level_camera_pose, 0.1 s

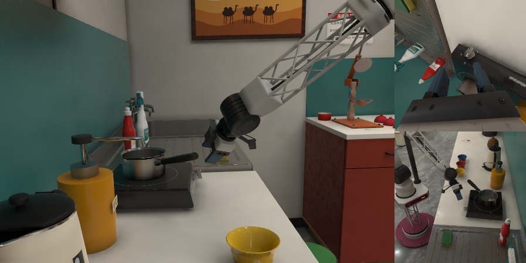R 35 272 1051, -44 72 54, 12 64 -76, 52. Camera 392, 0 19 98, 100 3 0
R509568513456572554512564424052

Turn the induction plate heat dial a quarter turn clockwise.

R510576514458569558514569429052
